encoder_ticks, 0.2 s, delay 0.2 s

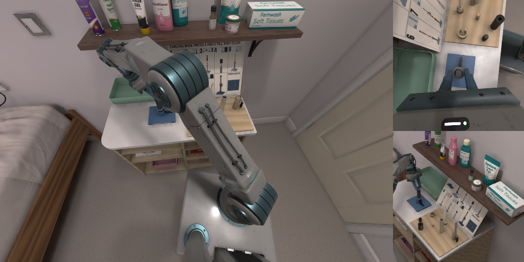R joints -55 39 -2 67 -20 86 122, 459 417 860, 17 -37 -91, -90 -43 0, 28. Torso joints 308. Camera -8 159 1305, 53 6 -84, 12 -99 0
1418,2495,2024,2815,1822,3023,3432,28,308

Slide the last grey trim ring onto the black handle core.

1417,2499,2024,2824,1822,3010,3437,18,308
